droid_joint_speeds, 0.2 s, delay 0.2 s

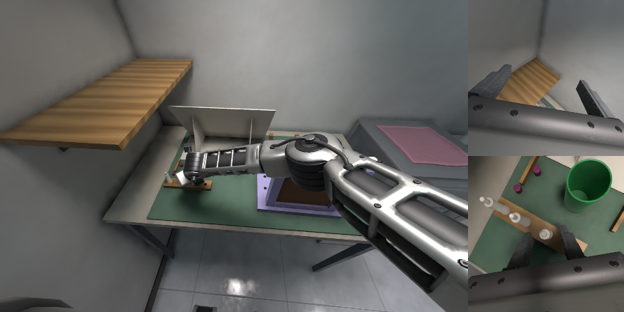R joints 74 -17 -114 57 -119 43 52, 470 201 68, 38 33 -86, 66 -75 0, 45. L joints 151 5 -112 38 -97 95 -131, 532 209 806, 73 50 -45, 57 -82 0, 110. Torso joints 481. Base. Head 5 46. Camera 120 7 575, 69 6 -72, 8 -100 0

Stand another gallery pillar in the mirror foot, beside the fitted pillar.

[-0.01, -0.01, 0.00, -0.03, 0.01, -0.01, -0.02, 0.59, 0.00, 0.00, 0.00, 0.00, 0.00, 0.00, 0.00, 0.00, 0.000, 0.000, 0.000, 0.00, 0.00, 0.00]
